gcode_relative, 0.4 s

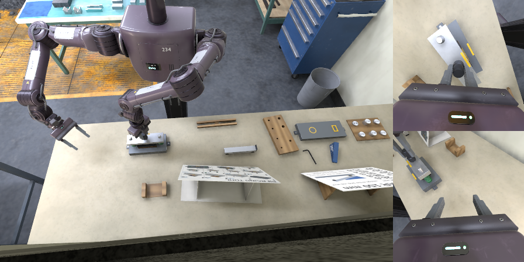R 391 -413 1018, 34 62 -71, 88 -48 0, 70. L 326 -118 987, 0 0 -100, -86 50 0, 27. Base. Camera 797 159 1922, -48 0 -88, -3 100 2

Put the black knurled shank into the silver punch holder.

T2 G91 G1 X-0.4 Y0.4 Z-1.5 A0.0 B0.0 C-44.9 S36.6
